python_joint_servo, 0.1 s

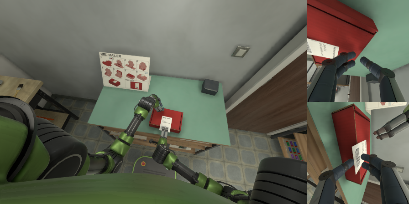R joints -64 -22 104 -24 -73 73, 354 -24 83, 90 -5 -42, 42 -3 91, 16, tips 0 -18 146, 12 16 146, -12 16 146. L joints -18 -4 99 -4 -47 -135, 522 23 114, 14 -46 -88, 97 25 3, 10, tips 0 14 146, 12 -14 147, -12 -13 147. Torso joints 796. Base. Camera 97 11 935, 48 8 -87, 17 -99 0
right.servo_j([-1.116, -0.379, 1.812, -0.418, -1.279, 1.269])
right.gripper.move(0.016)
right.move_thumb(0.000, -0.018, 0.146)
right.move_index(0.012, 0.016, 0.146)
right.move_middle(-0.012, 0.016, 0.146)
left.servo_j([-0.321, -0.062, 1.733, -0.073, -0.816, -2.359])
left.gripper.move(0.010)
left.move_thumb(0.000, 0.014, 0.146)
left.move_index(0.012, -0.014, 0.147)
left.move_middle(-0.012, -0.013, 0.147)
torso.move(0.796)
base.move(0.000, 0.000, 0.000)

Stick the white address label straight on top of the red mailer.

right.servo_j([-1.123, -0.382, 1.815, -0.422, -1.288, 1.273])
right.move_index(0.012, 0.015, 0.146)
right.move_middle(-0.012, 0.015, 0.146)
left.gripper.move(0.011)
left.move_thumb(0.000, 0.015, 0.146)
